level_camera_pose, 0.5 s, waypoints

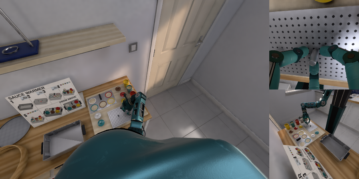R -66 818 346, -17 98 -8, 98 16 -14, 24, tips 0 -20 152, 18 10 153, -18 10 153. Base. Camera 1721, 0 82 58, 100 0 0
R483704336483598492598516486024t500500500i500500500m500500500 B500500500

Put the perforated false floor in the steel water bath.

R483704336483598492598516486000t500511500i492495500m510494499
